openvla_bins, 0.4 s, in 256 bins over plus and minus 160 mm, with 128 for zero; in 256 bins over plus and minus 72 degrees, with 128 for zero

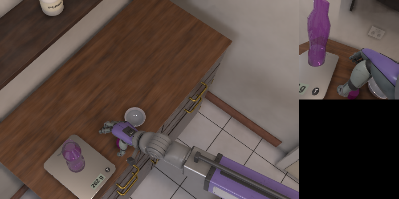R -139 152 1306, -46 44 77, -61 -79 8, 90, tips 15 -5 122, 21 99 120, 4 100 123, -13 101 120, -28 102 98. Camera 1335, 7 -44 -90

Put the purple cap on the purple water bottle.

142 124 137 135 141 106 246 128 128 128 128 128 128 128 128 128 128 128 128 128 127 128
